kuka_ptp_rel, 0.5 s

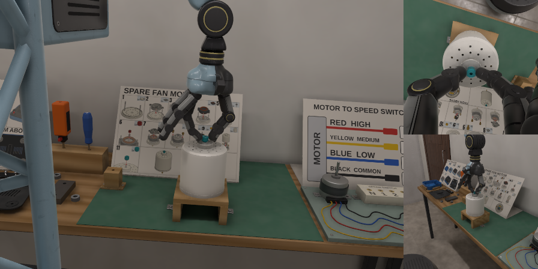R joints -4 58 -34 117 -110 -31 -9, 562 -234 1007, -1 0 -100, -26 96 1, 14, tips 0 -19 176, 30 111 167, 0 18 179, -30 110 168. Torso joints 798. Base. Camera -286 -278 1285, 95 6 -32, 9 -99 6

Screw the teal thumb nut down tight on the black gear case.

PTP_REL {A1 -4.08, A2 2.68, A3 -5.20, A4 0.17, A5 5.23, A6 -4.56, A7 34.95}
GRIP(0.5)
